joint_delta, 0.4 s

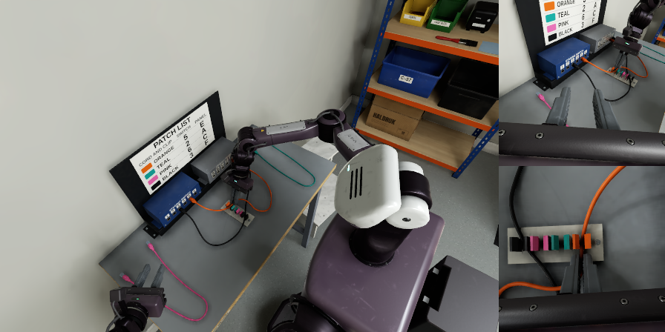R joints 81 40 -92 81 -65 13 -140, 545 -123 22, -1 42 -91, 100 3 0, 4. L joints 65 103 -73 122 -18 32 -105, 479 266 232, 53 -75 -39, -82 -57 0, 30. Torso joints 729. Base. Camera 80 298 965, 43 -49 -76, -79 -60 -6

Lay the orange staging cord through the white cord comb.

R453570544609553406684496 L500499500499500500500500 B500500500
